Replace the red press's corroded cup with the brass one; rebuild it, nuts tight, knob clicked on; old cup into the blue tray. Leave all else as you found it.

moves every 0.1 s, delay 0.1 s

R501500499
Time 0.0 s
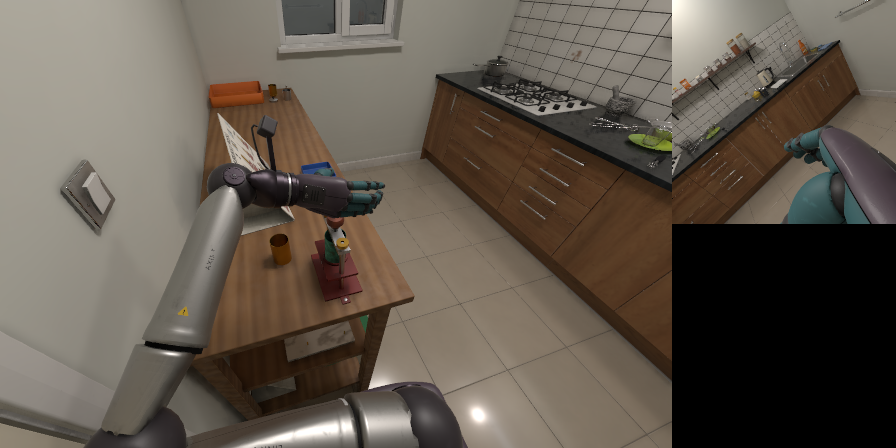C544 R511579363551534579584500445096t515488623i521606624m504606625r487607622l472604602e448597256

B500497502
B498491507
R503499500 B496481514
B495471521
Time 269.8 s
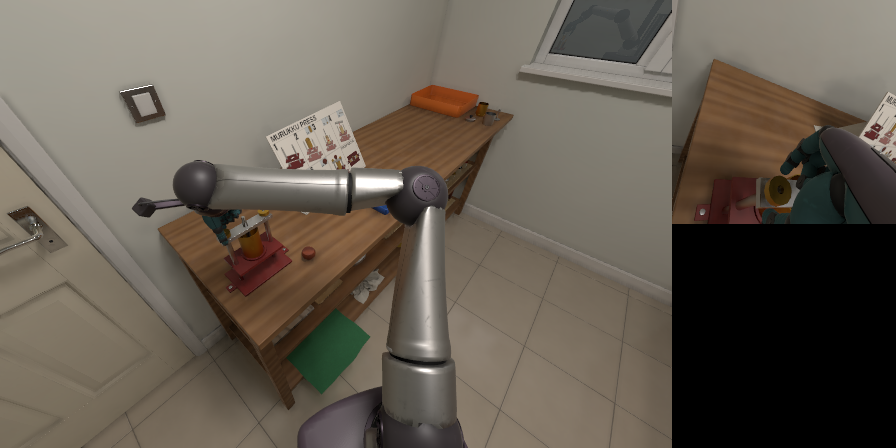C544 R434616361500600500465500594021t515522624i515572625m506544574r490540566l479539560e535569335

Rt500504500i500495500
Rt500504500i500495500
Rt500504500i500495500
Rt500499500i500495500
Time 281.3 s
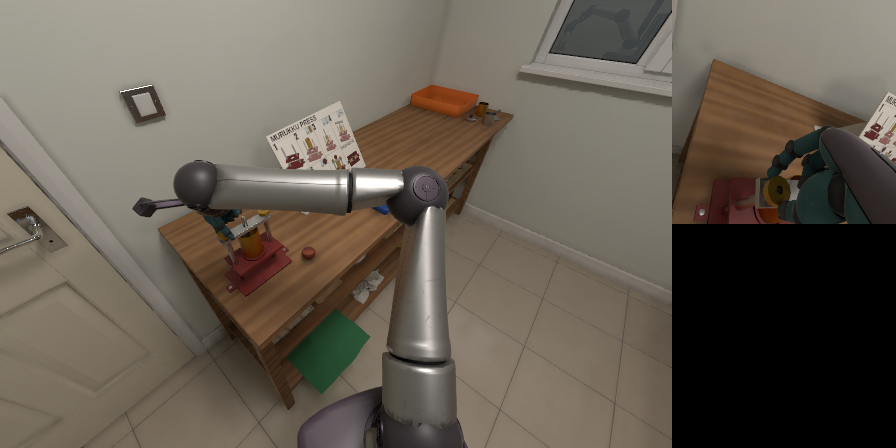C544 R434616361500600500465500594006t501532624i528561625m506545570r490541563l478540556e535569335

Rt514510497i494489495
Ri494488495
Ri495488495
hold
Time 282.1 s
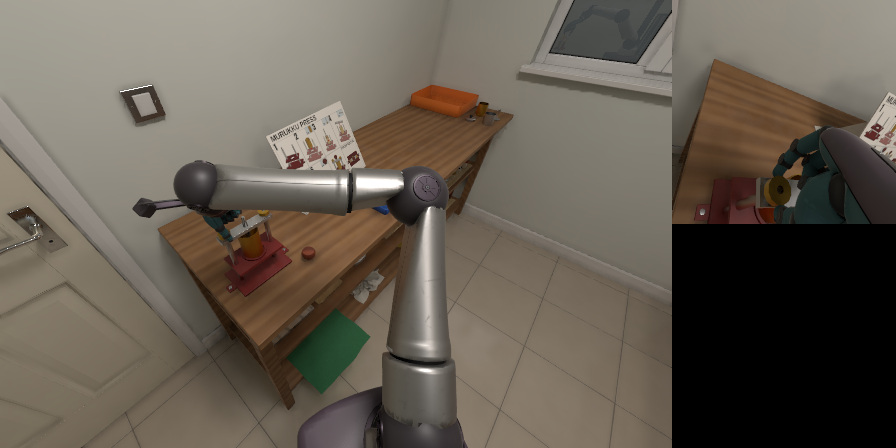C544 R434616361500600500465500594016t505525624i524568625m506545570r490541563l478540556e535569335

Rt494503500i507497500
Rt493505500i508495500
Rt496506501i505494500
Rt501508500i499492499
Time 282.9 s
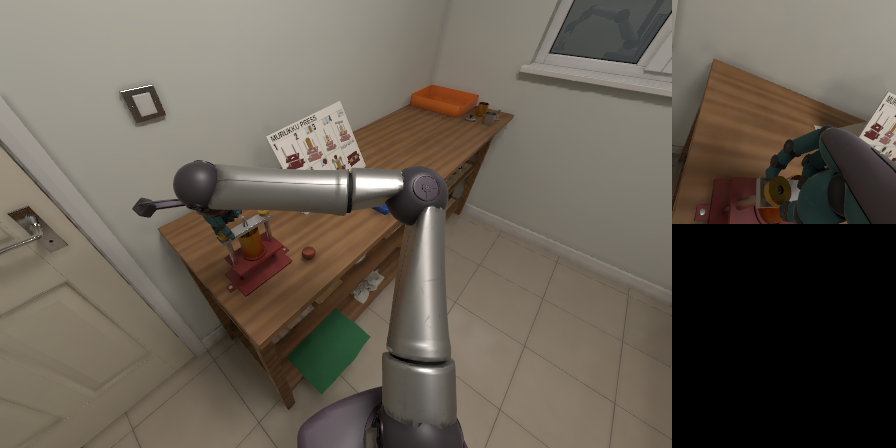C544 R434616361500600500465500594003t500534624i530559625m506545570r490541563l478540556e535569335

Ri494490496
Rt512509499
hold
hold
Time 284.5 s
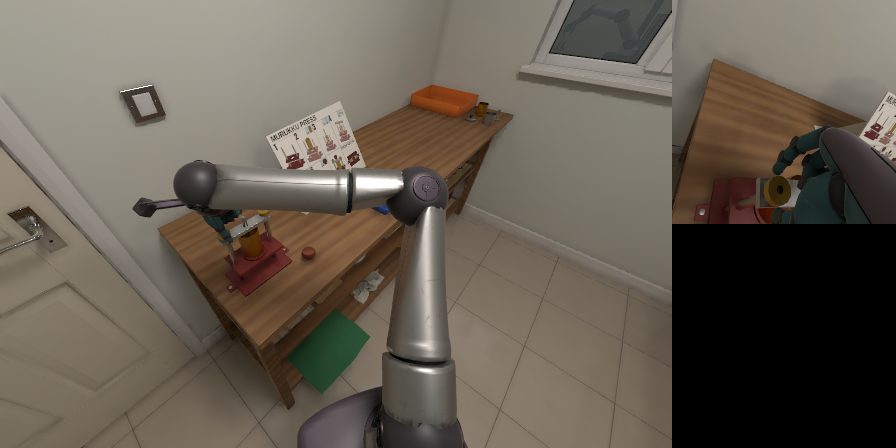C544 R434616361500600500465500594020t512523624i518570625m506545570r490541563l478540556e535569335

Rt502500500i497501500m500499504r500500502l501499502
Rt503500500m500499504l501499503
Rt505507500i496498500r500499503l501499503
Rt502506500i499497500
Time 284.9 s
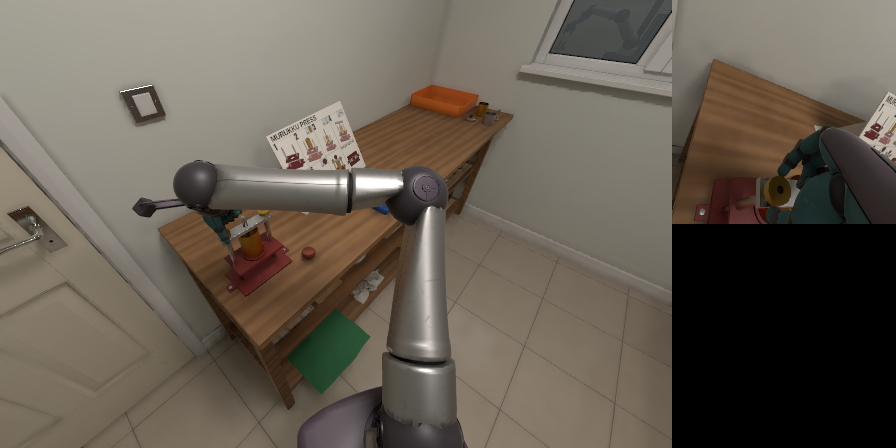C544 R434616361500600500465500594019t514523624i516571625m506544574r490541564l479539558e535569335

Rt501502500i500496500l500500501
Rt501499500i500495500
hold
Rt501508498i501496499
Rt501519495i502489496m500500497r500500498l500500498
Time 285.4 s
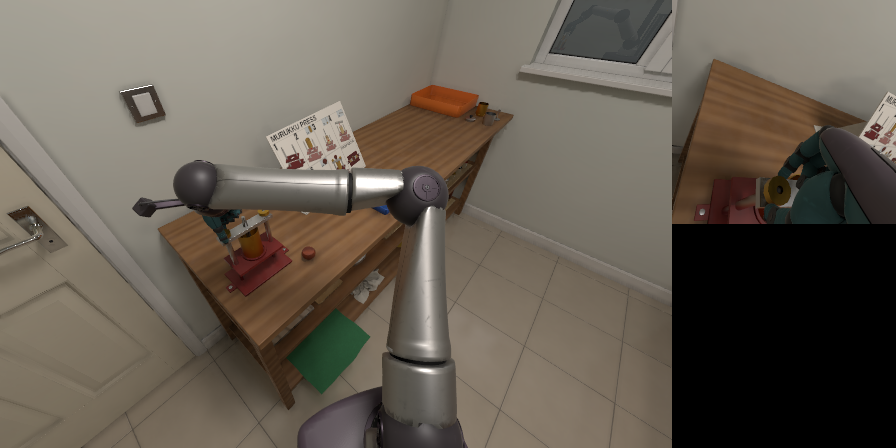C544 R434616361500600500465500594016t515525625i515566626m506544574r490540566l479539560e535569335

Rt501522494i502485495r500500497l501500497
R501499499500501500500i502484495m500500497r500500497
R501499500500504500500t502522493i502482494m500500497r500500497l501501497
R501499500500508500500t503524492i503479493m500500497r500500497
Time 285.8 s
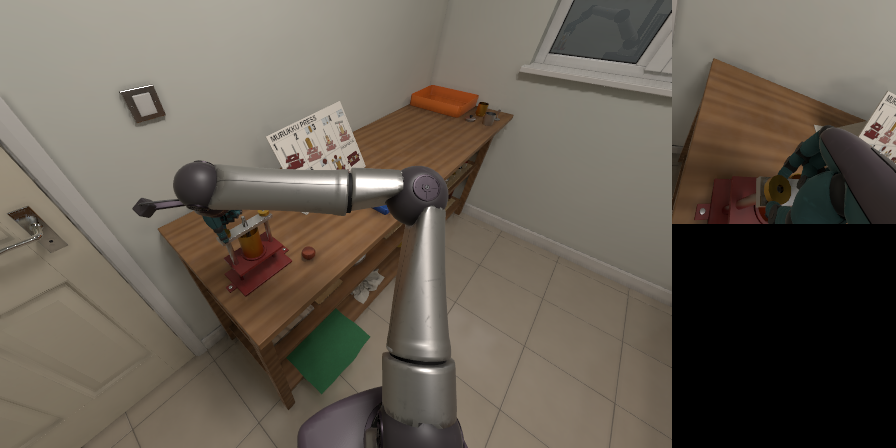C544 R434616361500600500467500594013t514527624i515566625m507544570r490540563l479539556e535569335

R501498500500510500500t503526491i504478492m500500497r500500497l500500498
R501498500500511500500m500500497r500500497l500500498
R501498500500512500500m500500497l500500498
R501498500501512500500m500500497r500501497l500501498
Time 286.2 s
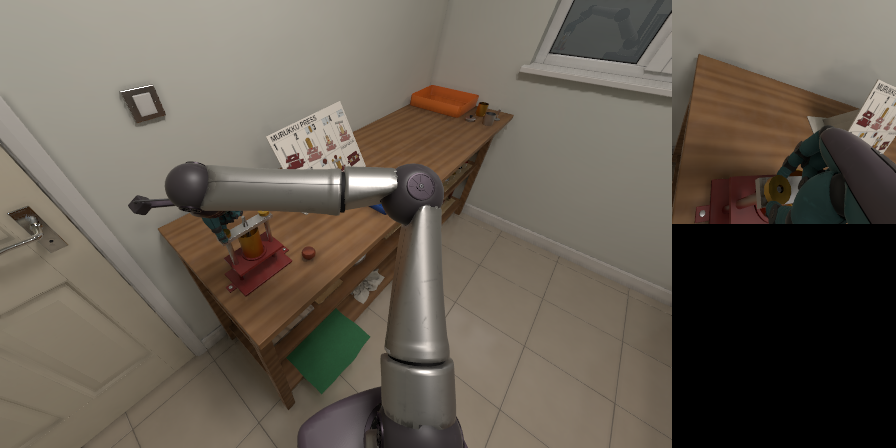C544 R434616361500600499481501598012t513528624i517566625m507544566r490540559l479540553e531567333

R501499500501512500500e489497498
R501499500501512500500t506526491m500501498l500501499
R501499500500512500500r499501499l500501499
R501498500500512500500
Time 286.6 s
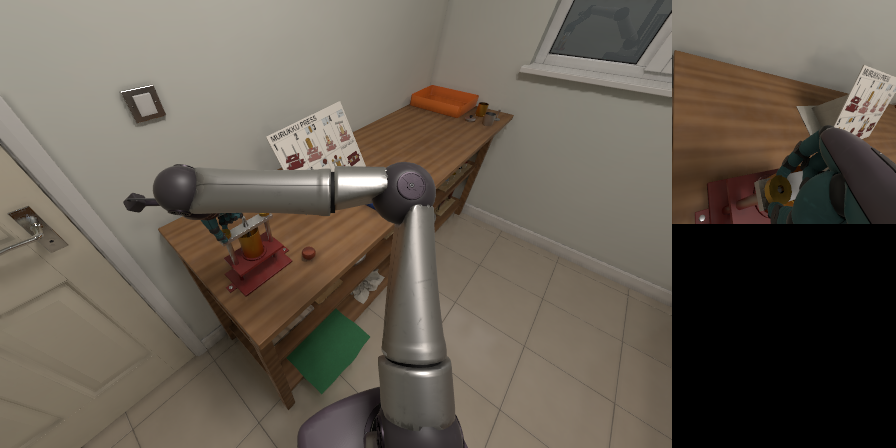C544 R434616361500600500493500600012t512528624i518565625m507545563r490541557l478541552e528566332

R501498500500512500500
R501498500500511500500t509526491r500502499
R502498500500508500500
hold
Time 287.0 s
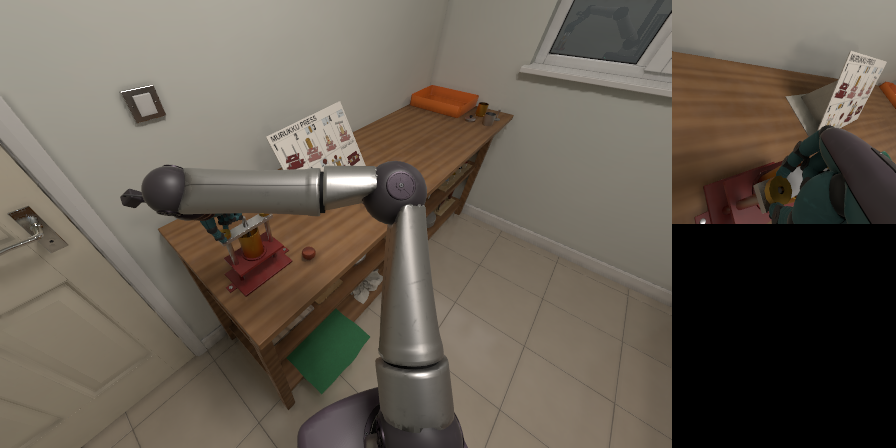C544 R434616361500600500505500600012t511528624i518565625m507545563r490543556l478542551e524565331

Rt511526491
hold
R501499499
Rt512526491
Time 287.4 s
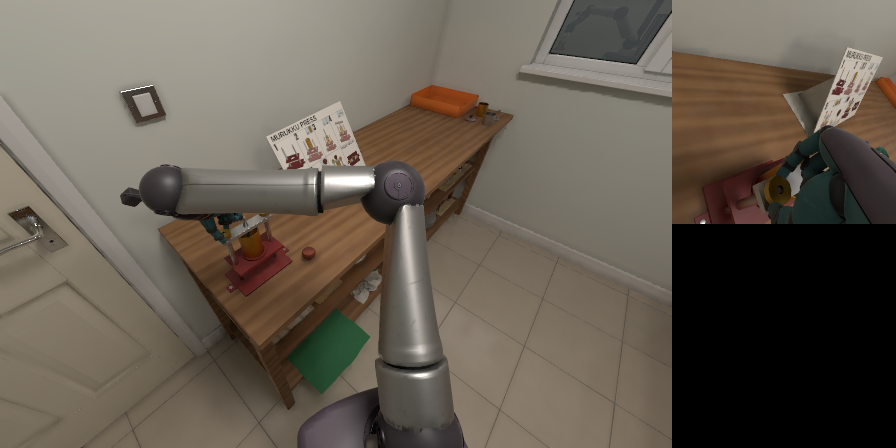C544 R434616361500600500506500600012t512528624i518565625m507545563r490543556l478542551e524565331

R501499499
hold
hold
hold
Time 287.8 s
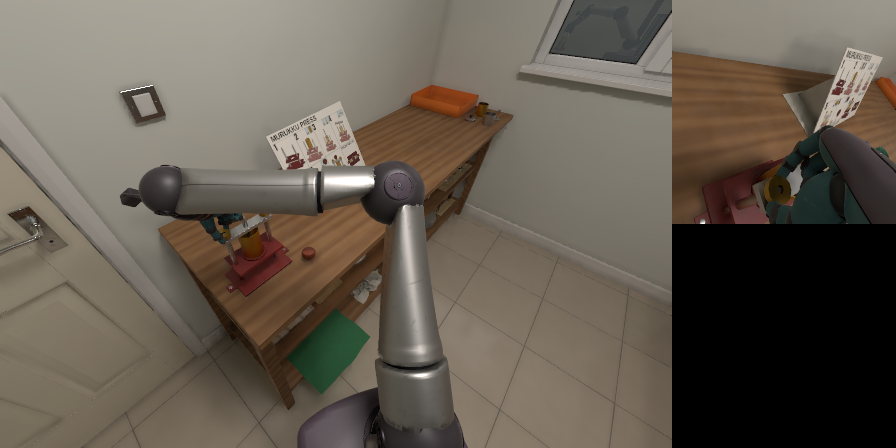C544 R434616361500600500506500600013t514528624i518565625m507545563r490543556l478542551e524565331

Rt510525491i501480493
Rt505512497i500490497
Rt499500500i501500500
Rt500498500i501502500
Rt500496500i500504500
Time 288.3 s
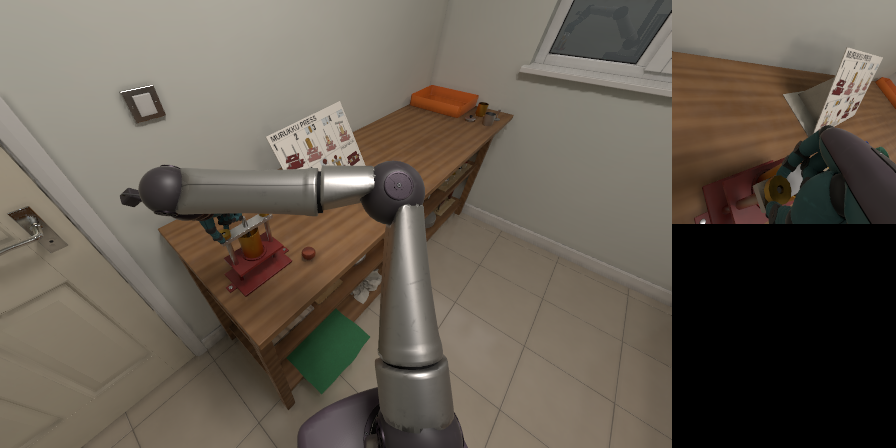C544 R434616361500600500506500600015t513526624i518567625m507545563r490543556l478542551e524565331

Rt502492499i499508500m500499503r500499502l500499502
Rt502493500i498508501m500499507r500499504l501497503
Rt501496500i498503500m500498507r500497505l501498505
Ri498500500m500500506r500499506l500499503
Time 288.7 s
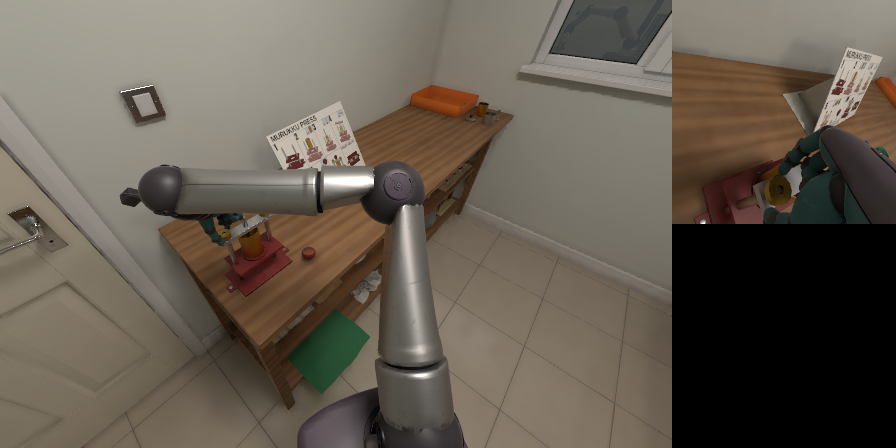C544 R434616361500600500506500600026t515518624i516575625m507543569r490541560l479539555e524565331

R503491500501499501500t500501500m500500504l500500502
R506478501503499502500r500501503l500500502
R519470506508499504500m500500502r500500502e525486489
R536471512514498506500r500500502l501500502e546483484
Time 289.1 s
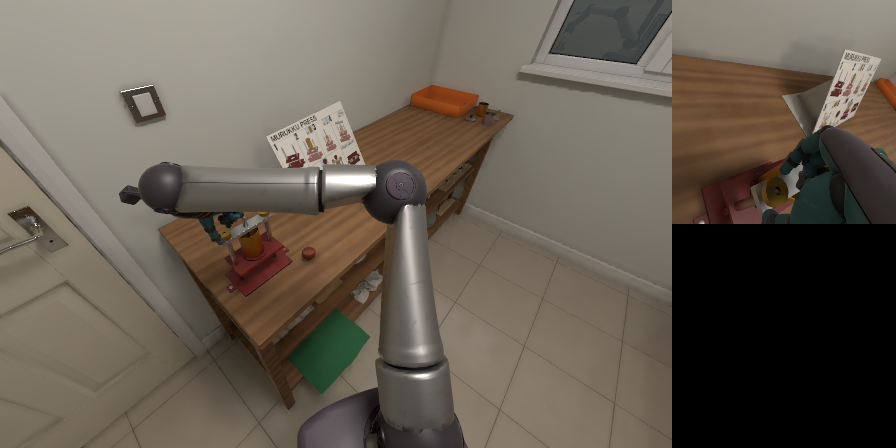C544 R436611362498600503505497600025t515519624i515574625m507543573r490541564l478539558e527562329

R552481519518498507500e563485482
R561493523519498508500l500500502e570490480
R562506524516498506500l500500501e568498482
R560517524512497503500r500499500e562506485
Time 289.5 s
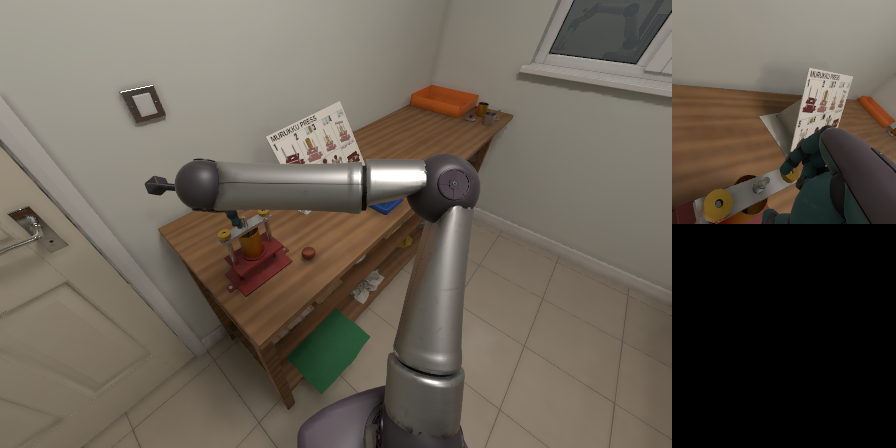C544 R454607370490597524504477597025t515519624i515574625m507543574r490541566l478539560e549558323

R555527523509497501500e553512489
R551536521508497500500e546515492
R544545518507498499500e536517497
R537552515505498498500e527519503
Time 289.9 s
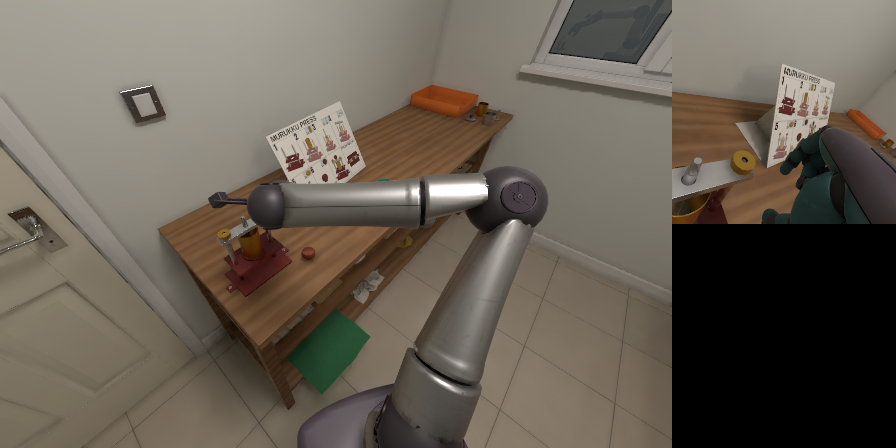C544 R469616377488594532502468595025t515519624i515574625m507543574r490540566l479539560e566563320

R528557512501498496500e516520510
R521560509498498494500e506520515
R514556505497498493500e499519518
R508548502496498493500
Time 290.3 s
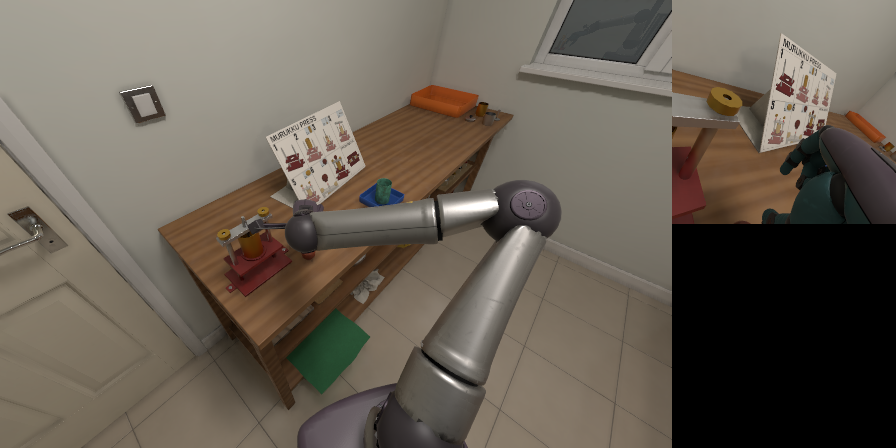C544 R479636382492594533498467594025t515519624i515574625m507543574r490540566l479539560e569570324

R504536501497498495500
R501525500497499496500
R501515500
hold
